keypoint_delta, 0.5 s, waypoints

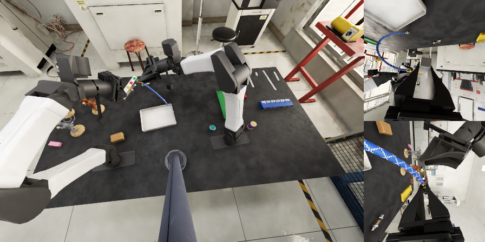R -188 421 426, -94 12 -32, -6 -98 -20, 11. L -269 436 358, 34 63 69, -87 -6 49, 21. Camera 625, 0 89 46, 100 0 0

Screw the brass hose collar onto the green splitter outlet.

R501499500501517499499480493 L500500500509500495491498505
